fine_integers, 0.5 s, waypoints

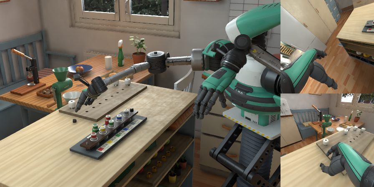R 640 -535 85, 48 -28 -83, -46 -89 4, 22, tips 15 21 124, 16 72 126, 6 43 75, -10 40 66, -21 39 59. L 443 170 298, 0 0 -100, -100 0 0, 96, tips 15 12 123, 21 -106 124, 4 -106 125, -13 -107 122, -28 -104 102. Base. Camera 1123 884 747, -47 -80 -38, -86 52 -2
63970,-53532,8451,27801,-6534,8225,2172,1524,2115,12448,1553,7234,12553,627,4340,7463,-970,3988,6635,-2089,3905,5929,44301,17046,29791,22216,-22206,-1,9600,1508,1200,12308,2107,-10565,12424,401,-10619,12530,-1251,-10690,12154,-2811,-10438,10221,0,0,0

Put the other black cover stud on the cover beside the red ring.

65555,-54919,1426,27583,-7349,8615,2150,1512,2139,12446,1546,7242,12550,595,4348,7503,-975,3993,6666,-2146,3909,5887,44285,17067,29790,22215,-22206,-1,9600,1507,1200,12308,2107,-10565,12424,401,-10619,12530,-1251,-10690,12154,-2811,-10438,10221,-2,-8,0
